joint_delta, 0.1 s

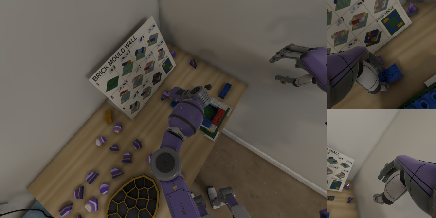R joints 146 58 -85 125 55 -68 66, 541 -139 398, 57 10 -82, 80 15 58, 39, tips 15 20 124, 24 74 125, 6 74 126, -10 40 66. L joints 107 14 -88 62 43 -81 89, 679 94 29, 0 0 -100, -81 -58 0, 25, tips 15 -26 124, 23 -66 125, 6 -66 125, -10 -40 61. Torso joints 408. Base. Camera 372 239 769, 35 -7 -94, -26 -97 -2

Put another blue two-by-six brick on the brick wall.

R501500500500501500500499t500500500i500501500r500500500 L544520502554534484464486t504464486i498519494m499518493r500499497 B500500500
